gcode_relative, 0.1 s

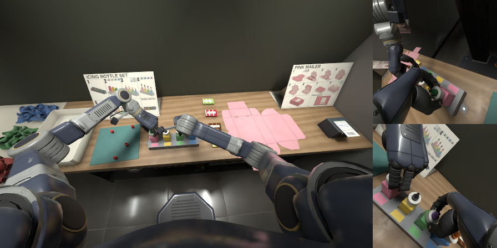R 475 8 121, -1 -1 -100, 98 19 -1, 27, tips 15 25 124, 24 67 125, 6 67 126, -10 43 56, -22 42 51. L 473 157 121, 0 0 -100, 46 89 0, 27, tips 15 -25 124, 24 -66 125, 6 -67 125, -10 -43 56, -22 -42 51. Base. Camera 107 -5 710, 57 -4 -82, -7 -100 0

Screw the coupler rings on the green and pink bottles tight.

T1 G91 G1 X-0.5 Y0.4 Z0.1 A-0.1 B-0.1 C-7.9 S12.3
T2 G91 G1 X0.0 Y0.0 Z0.0 A0.1 B0.1 C-7.7 S11.5
